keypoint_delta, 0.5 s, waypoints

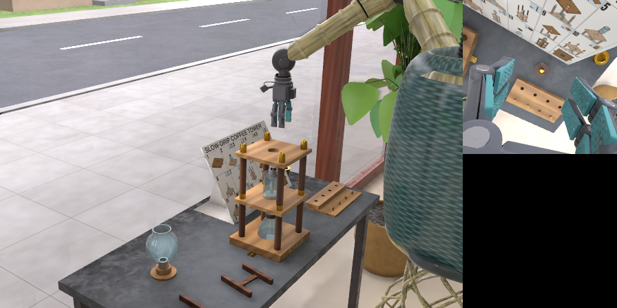R 197 596 1902, 1 100 -1, 39 0 92, 72. Base. Camera 919, 0 36 93, 100 -1 0

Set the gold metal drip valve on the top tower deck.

R537578674482501511517499492 B500500500
